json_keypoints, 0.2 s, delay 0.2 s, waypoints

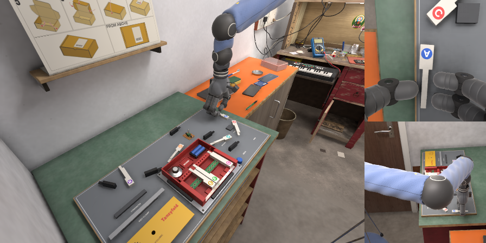R 694 -432 33, -1 0 -100, 48 88 -1, 17, tips 0 -21 159, 15 19 160, -15 19 160. Camera 629 293 524, 25 -75 -60, -96 -29 -4
{"arm": {"points": [695.5, -432.1, 153.1, 684.9, -448.4, 33.2, 702.8, -415.5, 33.0], "thumb": [0.0, -20.6, 158.8], "index": [15.2, 19.4, 160.1], "middle": [-15.2, 19.4, 160.0]}}

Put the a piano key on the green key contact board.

{"arm": {"points": [695.9, -432.3, 148.3, 685.2, -448.5, 28.4, 703.8, -415.3, 28.3], "thumb": [0.0, -21.2, 158.9], "index": [15.2, 20.1, 161.0], "middle": [-15.2, 20.1, 161.0]}}
